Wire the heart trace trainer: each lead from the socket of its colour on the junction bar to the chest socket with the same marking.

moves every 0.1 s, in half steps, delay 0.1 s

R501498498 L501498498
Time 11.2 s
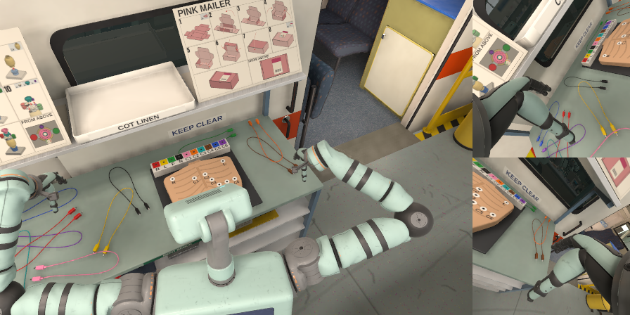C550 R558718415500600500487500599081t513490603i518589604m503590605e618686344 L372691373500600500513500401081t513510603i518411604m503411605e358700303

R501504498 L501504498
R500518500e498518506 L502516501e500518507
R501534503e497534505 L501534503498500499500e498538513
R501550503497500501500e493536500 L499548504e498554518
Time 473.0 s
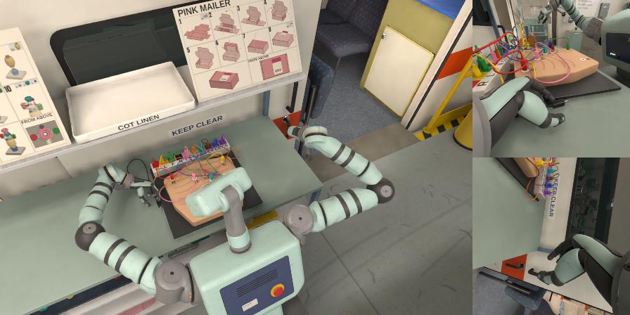C550 R565732469535573559416497553016t512519604i513559605m506537562e626727394 L416771417538572442416501446017t513481604i514439605m505464562e383732359

L492510476
L493510481i498503501
L495510489
L496510492i498501501
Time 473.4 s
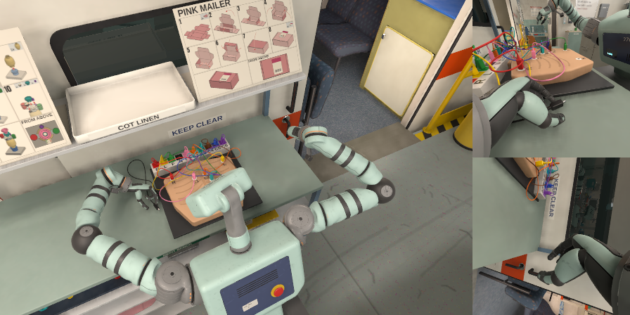C550 R565732469535573559416497553016t512519604i513559605m506537562e626727394 L415771413538572442416501446016t513481604i513442605m505464562e382731356

R497496498
hold
L497512493
Li497501499
L497506493
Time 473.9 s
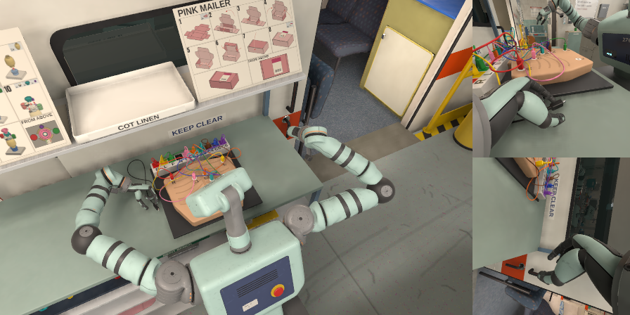C550 R565732469535573559416497553016t512519604i513559605m506537562e626727394 L414771413538572442416502446016t513481604i513442606m505464562e382731356

L497498493i497500499
L498494496493494500500
L503492499489488495500
L508494503488484492500
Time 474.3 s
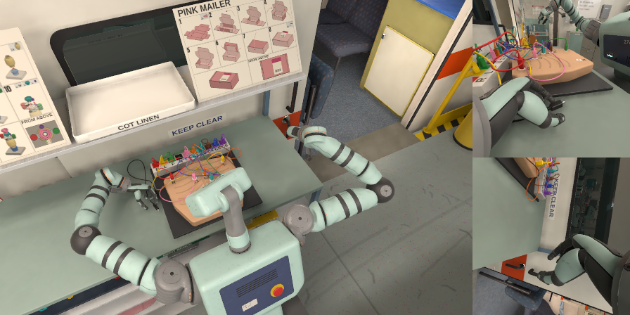C550 R565732469535573559416497553016t512519604i513559605m506537562e626727394 L414771413541569441417500444016t513481604i512441605m505464562e381731355

L512500503490484493500i500500501
L511508502i501500500
L504512501498498499500
L501514498
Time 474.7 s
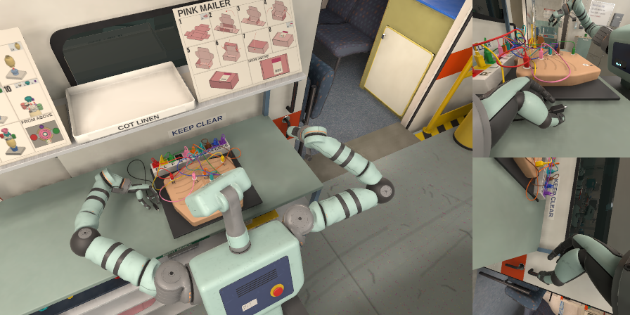C550 R565731469535573559416497553016t512519604i513559605m506537562e626727394 L416772414548564440422500437016t513481604i513441606m505464562e381732355

L499512497
hold
hold
hold
Lt500495500i500504500
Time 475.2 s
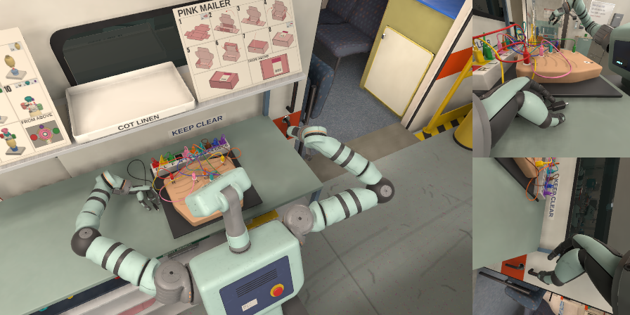C550 R565731469535573559416497553016t512519604i513559605m506537562e626727394 L416774414548564440422500437016t513481604i513441605m505464562e381733355

hold
hold
Lt500496500i500504500
Lt500496500i500504500
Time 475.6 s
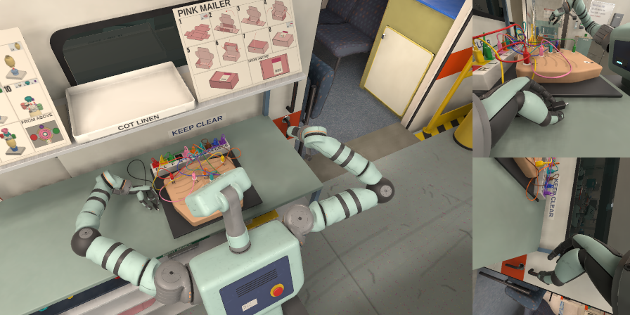C550 R565731469535573559416497553016t512519604i513559605m506537562e626727394 L416774414548564440422500437009t513476604i513445605m505464562e381733355

Li500504500
Lt500496500i500505500
Lt499496500i500505500
Lt499498500i500503500
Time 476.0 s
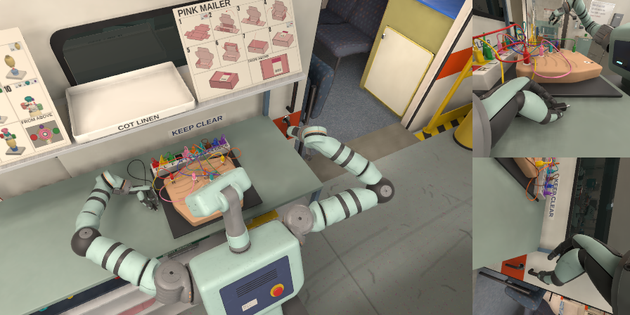C550 R565731469535573559416497553016t512519604i513559605m506537562e626727394 L416774414548564440422500437004t513473605i513449606m505464562e381733355

Lt500494498i501507498
Lt501486495i502514494m500500497
Lt502480492i504520491
Lt502483493i503515493
Lt501491497i502508497m500500497
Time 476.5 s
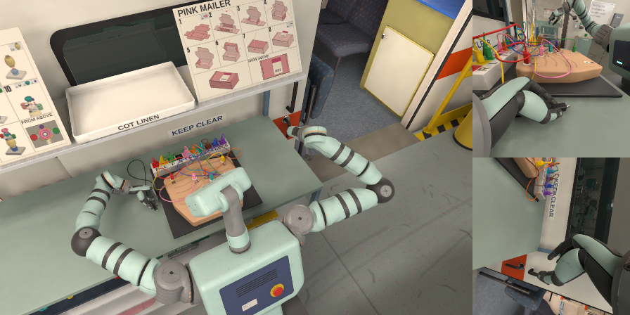C550 R565732469535573559416497553016t512519604i513559605m506537562e626727394 L416774414548564440422500437002t513471604i513451605m505463560e381733355

hold
Lm500500497
Lm500500497
L501484498503498499500t501489496i501511496
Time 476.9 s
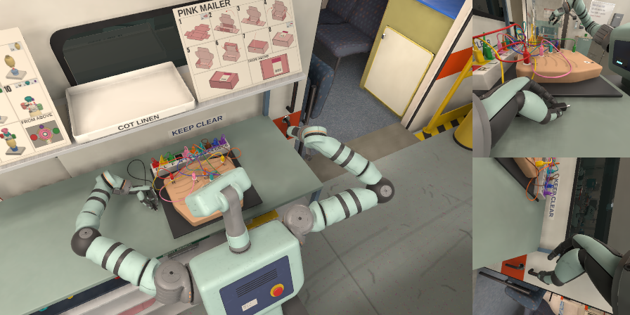C550 R565732469535573559416497553016t512519604i513559605m506537562e626727394 L416774414548564440422500437002t513471604i514451605m505463557e381733355

L503458502504498501500m500500498
L508426510513498499500m500500498
L515398524527496499500
L520388538540492498500m500499498
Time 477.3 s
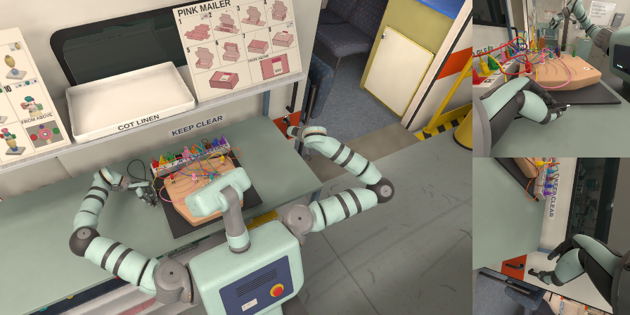C550 R565731469535573559416497553016t512519604i513559605m506537562e626727394 L417765416549567444423503436002t513471604i514451605m505463554e381730354

L525394548548490496500
L528406555552486494500t501486495i502514494
L530418559553482493500t502483494i503516493
L529432561552480494500t502481493i503519492
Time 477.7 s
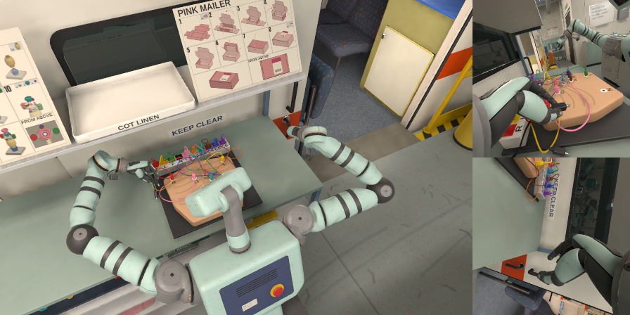C550 R565732469535573559416497553016t512519604i513559605m506537562e626727394 L422743427554580474428527436002t513471604i513451605m505462553e382724353

L528444562551476493500t503478491i504521490
L527454564550472490500t503476489i502523488
L524464564547468491500t505475488i501524487
L521474565544464491500
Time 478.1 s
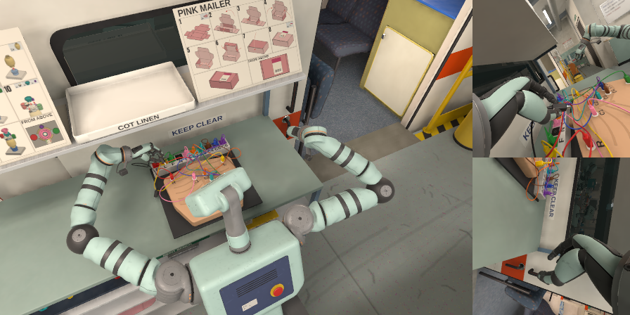C550 R565732469535573559416497553016t512519604i513559605m506537562e626727394 L429731443558580514441554440001t512470604i515451605m505462553e382724353

L520484564541460489500
L515494563537456489500
L512500561532452488500
L510502560527450489500
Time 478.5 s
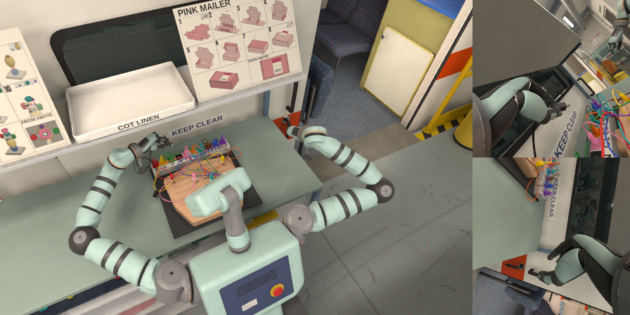C550 R565732469535573559416497553016t512519604i513559605m506537562e626727394 L432726459553566553462575445001t513470604i513451605m505462553e381729354

L507500558521448490500
L506500552514444490500e528452531
L502504547507442490500e536448539
L495512543497442493500e545448547
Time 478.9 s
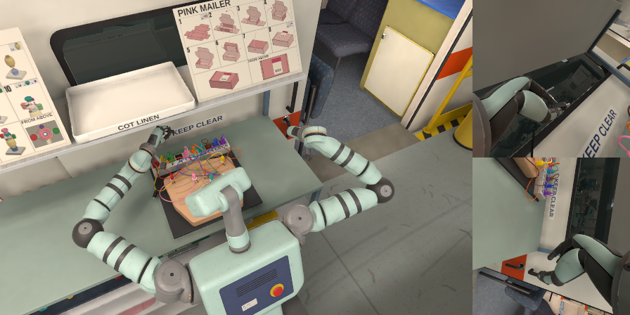C550 R565732469535573559416497553016t512519604i513559605m506537562e626727394 L433726473533551579489585449001t514470604i513451605m505462553e385724359

L495520535489444495500
L497526529481446497500
L500532522474448499500
L504534512466452504500
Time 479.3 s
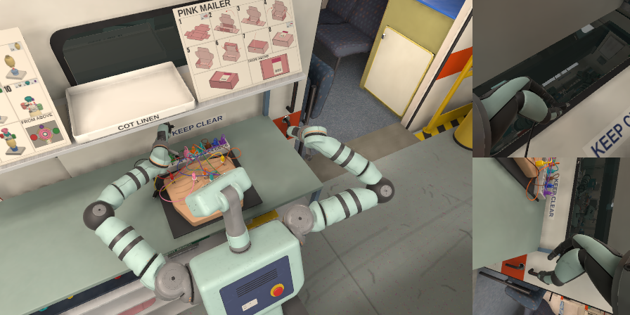C550 R565732469535573559416497554016t512519604i513559605m506537562e626727394 L432730482498558581518580443001t514470604i513451605m505462553e398712372

L506532506459456506500e571464545
L508526498456460509500e576464541
L511520491453466512500
L514516486451474513500
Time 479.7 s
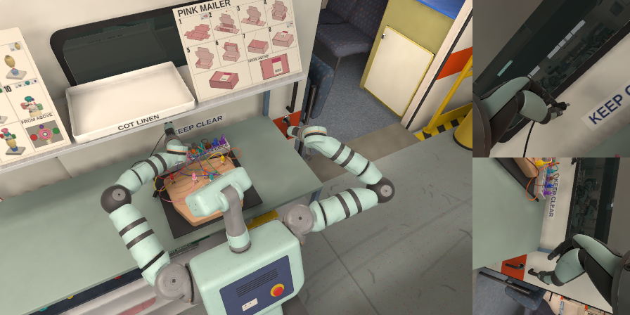C550 R565732469535573559416497554016t512519604i513559605m506537562e626727394 L432738483473578556535563430001t514470604i513451605m505462553e413705380

L515510481448478516500
L517506475449484519500
L520504475448490520500
L518506473448494520500
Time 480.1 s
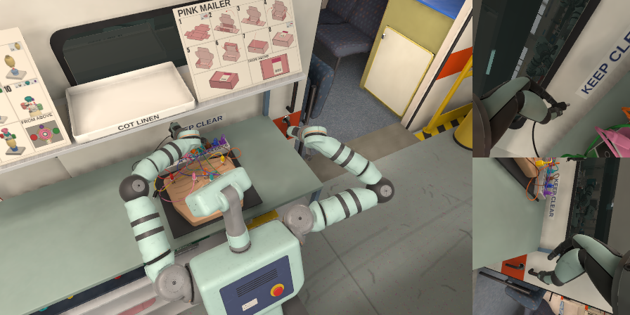C550 R565732469535573559416497553016t512519604i513559605m506537562e626727394 L435740479458588524539541418001t514470604i513451605m505462553e423703384

L517508471448500523500t502478490i504521489
L513522473456504523500t501482492i503518492
L510546478466504518500t500489496i502511496
L506554484478502512500t500490497
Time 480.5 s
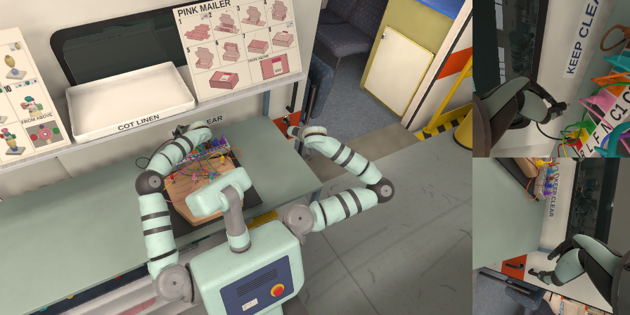C550 R565732469535573559416497553016t512519604i513559605m506537562e626727394 L438743472443582491535514407001t514470604i515451605m505462553e433704389

L501540491t502490497
L499520494496500502500t504489497
hold
hold
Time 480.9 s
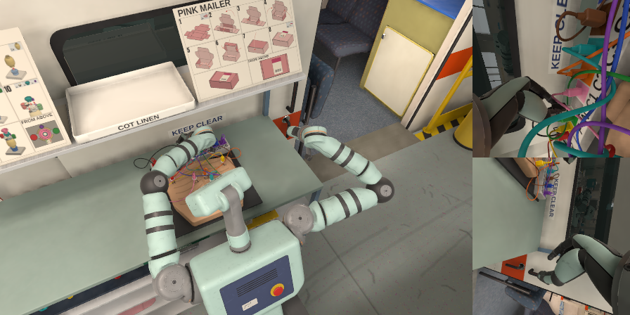C550 R565732469535573559416497553016t512519604i513559605m506537562e626727394 L439753470439577483534506406002t513472604i514451605m505462553e435708392

hold
hold
hold
hold
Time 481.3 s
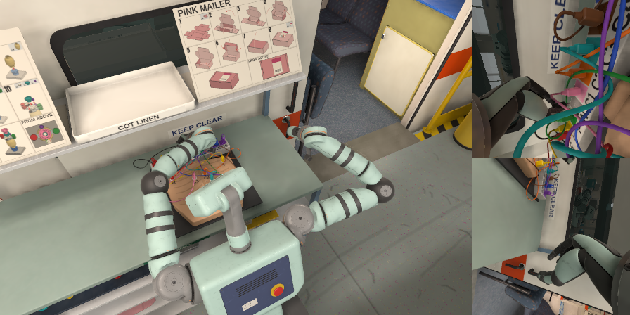C550 R565732469535573559416497553016t512519604i513559605m506537562e626727394 L439753470439577483534506406002t515472604i514451605m505462553e435708392

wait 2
L499502497492500504500
L498508499483500508500t500488496i501510496
L498508499487500505500
L499506497
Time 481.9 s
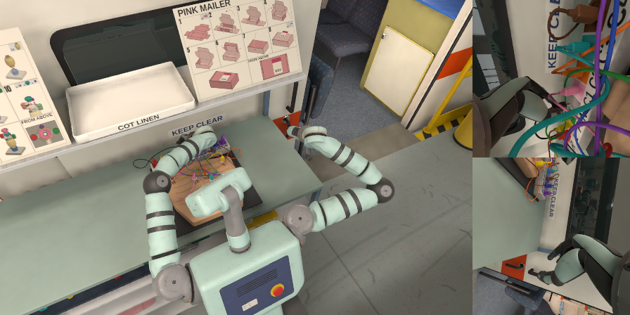C550 R565732469535573559416497553016t512519604i513559605m506537562e626727394 L439754470436573477534499406002t514471604i513451605m505462553e438711394

L499506494
L499506494
L499506497
L499506497
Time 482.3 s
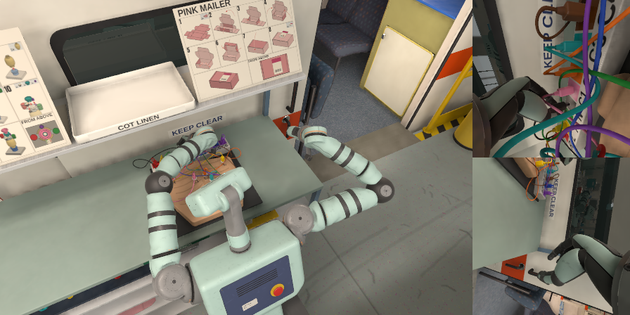C550 R565732469535573559416497553016t512519604i513559605m506537562e626727394 L439756470436573476534499406002t514471604i513451605m505462553e438711394

L499504497
Lt502486495i502513495
Lt502483493i503517493
Lt502480492i503520492
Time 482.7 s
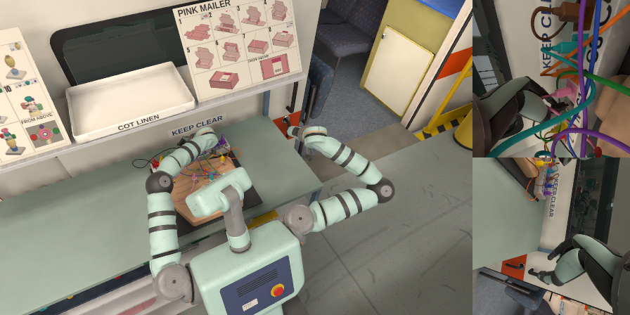C550 R565732469535573559416497553016t512519604i513559605m506537562e626727394 L439757470436573476534499406002t513471604i513451605m505462553e438712394

Lt503475488i505525487
L501500496t506465479i508535477
L503502492t506465478i505536475
Lt506465478
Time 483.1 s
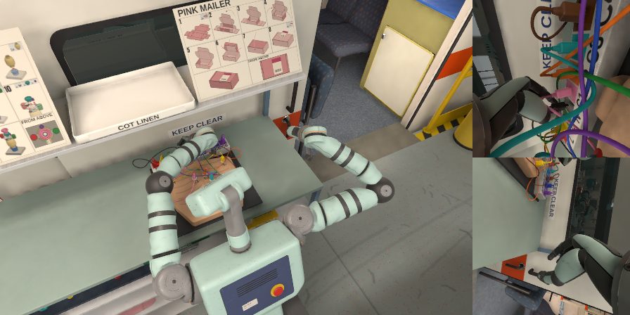C550 R565732469535573559416497553016t512519604i513559605m506537562e626727394 L439757470436573477534499406000t512469603i514450605m505462553e438712394

Li508537475
L499502494t506465478
L500506493
L501508491
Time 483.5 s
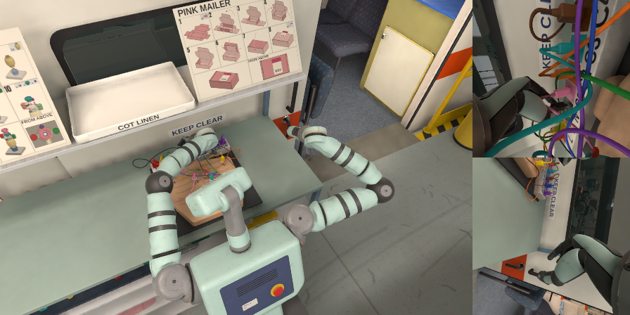C550 R565732469535573559416497553016t512519604i513559605m506537562e626727394 L439757470436573477534500406000t512468603i513450605m505462553e438712394

L501510491
L498512492
L498514492
hold
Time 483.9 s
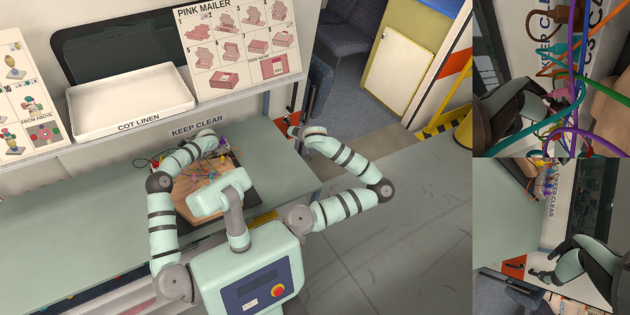C550 R565732469535573559416497553016t512519604i513559605m506537562e626727394 L440758470435573477534500406000t511468603i513449605m505462553e437712394

hold
hold
hold
L498506492
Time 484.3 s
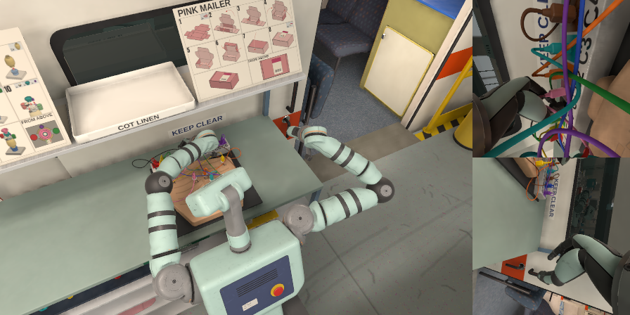C550 R565732469535573559416497553016t512519604i513559605m506537562e626727394 L439759469436573477534500406000t510467603i513449605m505462553e437712394

L498508492
L497508493
hold
hold
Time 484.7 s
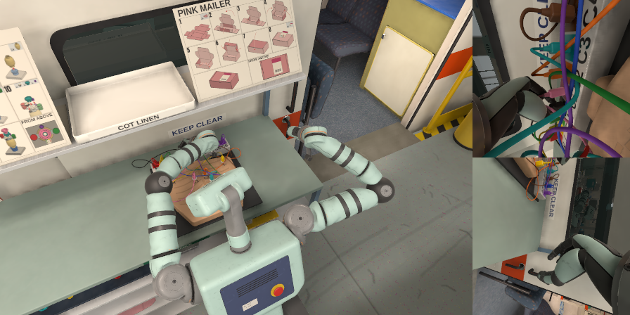C550 R565732469535573559416497553016t512519604i513559605m506537562e626727394 L439759469435573477534500406000t510467603i513449605m505462553e437712394

L499506494t508467480
L499504494t506476487i506530484m500500502
L499502494t503496498i502510496m500501506
L500498493t502511502i500494500m500500506
L509482497t503514502i500492500m500501507
R499496494499500502500 L519458501t502515502i499492500m500500505
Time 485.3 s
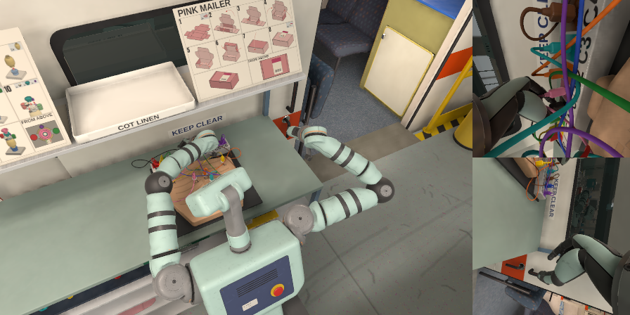C550 R565732469535573559416497553016t512519604i513559605m506537562e626727395 L439759469436573477534500406002t511469603i513447605m505463557e437712394

R495496487491498506500 L526420498500508500500t501508501i500495500m500501503e529470493
R484500477481496514500 L522400486500516500500t500502500i500499500m500500502e504454476
R463502455471494521500 L485420451500528500500e436442455
R440502438463492526500 L444458419500538500500
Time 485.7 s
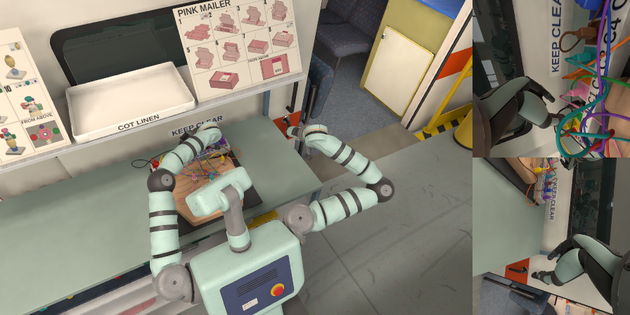C550 R563732467530579554415497552016t512519604i513559605m506537562e626726395 L444744469434573480528499404018t513482605i513440605m505464562e440705391

R421498427463494523500 L423476400500536500500
R412500424463496519500 L421486396498528499500
R407502427468498515500 L421490399498524499500
R403502437471498511500 L423492400498522499500
